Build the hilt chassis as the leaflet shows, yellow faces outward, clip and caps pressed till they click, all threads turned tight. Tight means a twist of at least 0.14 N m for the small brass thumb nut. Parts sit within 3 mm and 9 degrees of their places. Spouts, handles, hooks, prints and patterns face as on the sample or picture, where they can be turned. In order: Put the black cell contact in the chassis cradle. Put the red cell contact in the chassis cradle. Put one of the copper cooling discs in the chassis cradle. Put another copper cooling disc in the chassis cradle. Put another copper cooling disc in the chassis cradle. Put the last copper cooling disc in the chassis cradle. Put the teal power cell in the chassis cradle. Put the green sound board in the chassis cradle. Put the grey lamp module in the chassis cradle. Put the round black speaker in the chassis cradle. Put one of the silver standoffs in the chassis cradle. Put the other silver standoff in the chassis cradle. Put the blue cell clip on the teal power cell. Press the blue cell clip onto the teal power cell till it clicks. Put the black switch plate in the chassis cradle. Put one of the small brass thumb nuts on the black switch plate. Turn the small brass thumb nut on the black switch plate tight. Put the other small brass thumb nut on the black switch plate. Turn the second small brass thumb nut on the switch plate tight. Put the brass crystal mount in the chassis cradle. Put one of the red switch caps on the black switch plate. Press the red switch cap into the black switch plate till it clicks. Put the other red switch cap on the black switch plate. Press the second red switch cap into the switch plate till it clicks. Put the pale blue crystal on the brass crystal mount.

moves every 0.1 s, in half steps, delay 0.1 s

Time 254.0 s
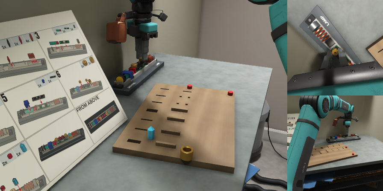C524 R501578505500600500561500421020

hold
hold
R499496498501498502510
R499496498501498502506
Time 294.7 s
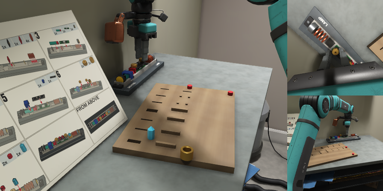C524 R501578505501600500560500420026

hold
R502496499500494500500
R500496497500458500500
R500496497500416500500
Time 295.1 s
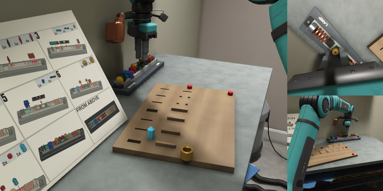C524 R501578505500600500563500422026

R500496497500382500500
R500496497500366500500
R500498497500360500500
R500498497500366500500
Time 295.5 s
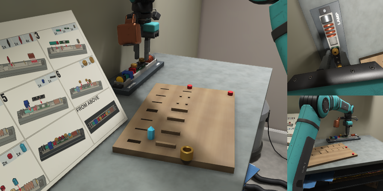C524 R501578505500600500597500476026

R500498497500400500500
hold
hold
R500496497502492499491
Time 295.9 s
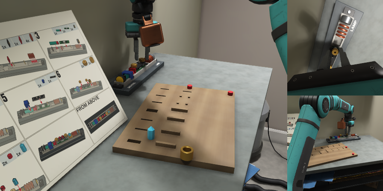C524 R501578505500600500598500519026

hold
hold
hold
R500496497500506500496
R500496497500542500500
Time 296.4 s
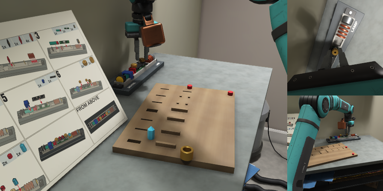C524 R501578505500600500598500519020

R500496497500582500500
R500496497500618500500
R500496497500634500500
R500496497500640500500
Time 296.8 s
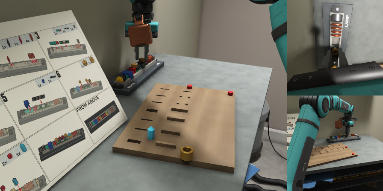C524 R501578505500600500595500470020

R500496497500634500500
R499496498500600500500
hold
R499496498500526500500
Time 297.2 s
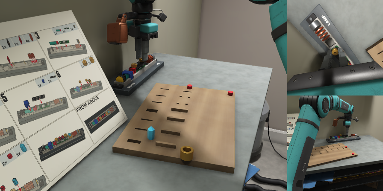C524 R501578505500600500563500422020

hold
hold
hold
R499496498500498500510
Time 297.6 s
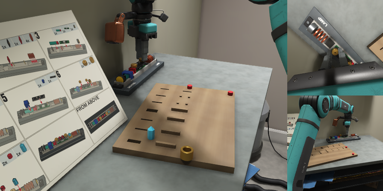C524 R501578505500600500559500419020

R499496498500498500506
hold
hold
hold
hold
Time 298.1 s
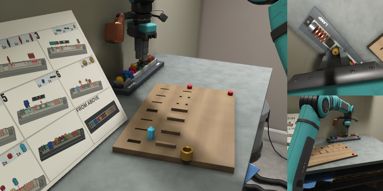C524 R501578505500600500560500420026

R500496497500494500500
R500496497500458500500
R500496497500418500500
R502496499500384500500
R502496499500366500500
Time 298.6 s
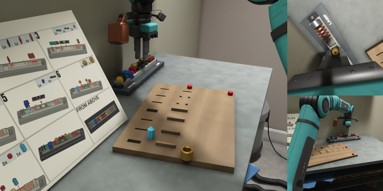C524 R501578505500600500582500442026

R500496497500360500500
R500496497500364500500
R500496497500400500500
R500496497500440500500
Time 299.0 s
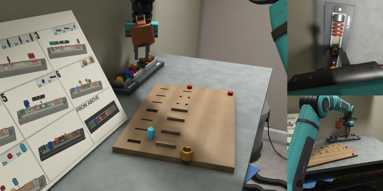C524 R501578505500600500600500509026

hold
R500498497500492500490
hold
hold
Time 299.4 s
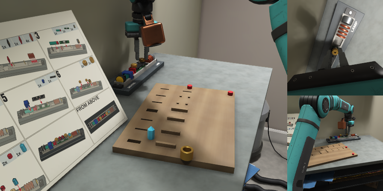C524 R501578505500600500598500520020

hold
R500498497500508500500
R500498497500542500500
R500498497500582500500
R500498497500616500500
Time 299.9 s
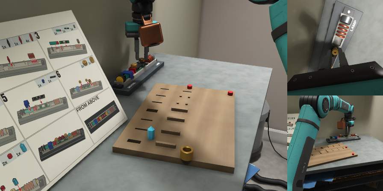C524 R501578505500600500600500504020

R500498497500634500500
R500498497500640500500
R500498497500634500500
R500498497500600500500
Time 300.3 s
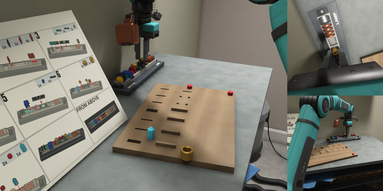C524 R501578505500600500578500438020

hold
R499498498500526500500
hold
hold
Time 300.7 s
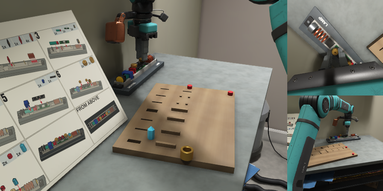C524 R501578505500600500560500420020

hold
R499496498500500500510
R499496498500500500506
hold
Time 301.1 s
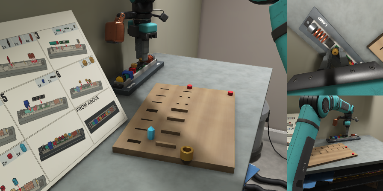C524 R501578505500600500559500419027

R500496497
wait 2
R502496499500492500500
R502496499500458500500
R500496497500416500500
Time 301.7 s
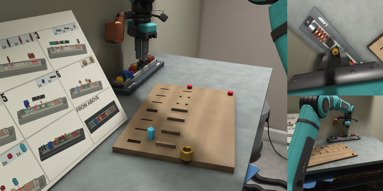C524 R501578505500600500561500421026

R500496497500382500500
R500496497500366500500
R500496497500360500500
R500498497500366500500
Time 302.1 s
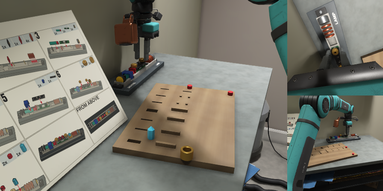C524 R501578505500600500594500467026

R499498498500400500500
R499498498502440499500
hold
R500496497500492500491
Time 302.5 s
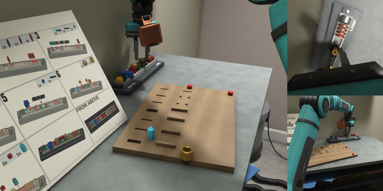C524 R501578505500600500598500518026

R500496497500498500500
hold
hold
R500496497500508500496
R500496497500542500500
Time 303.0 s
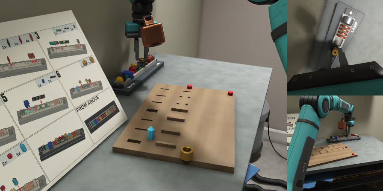C524 R501578505500600500598500520020

R500496497500584500500
R500496497500616500500
R500496497500634500500
R500496497500638500500
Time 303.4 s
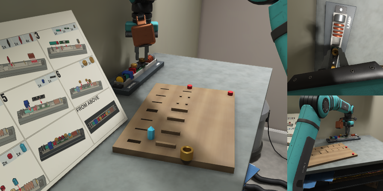C524 R501578505500600500598500479020

R500496497500634500500
R500496497500600500500
R499496498500560500500
hold
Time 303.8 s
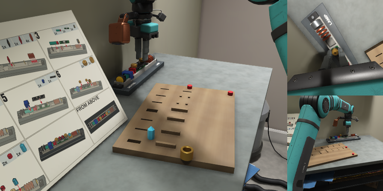C524 R501578505500600500565500424020

hold
hold
hold
R499496498500500500510
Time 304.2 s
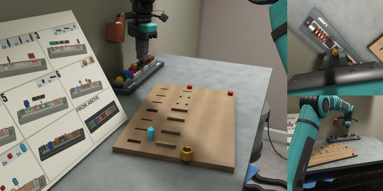C524 R501578505500600500559500420020

R499496498500500500506
hold
R500496497
hold
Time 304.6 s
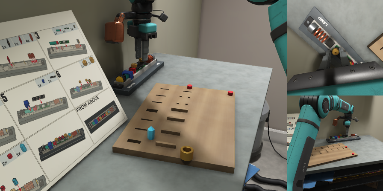C524 R501578505500600500559500419026

hold
R500496497502492499500
R500496497501458502500
R500496497501416502500
R500496497500382500500
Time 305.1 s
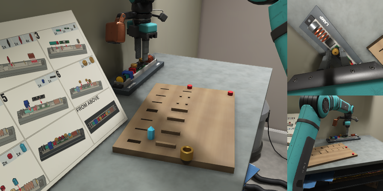C524 R501578505500600500571500430026

R500496497500366500500
R500496497502360499500
R500496497500366500500
R500496497500400500500
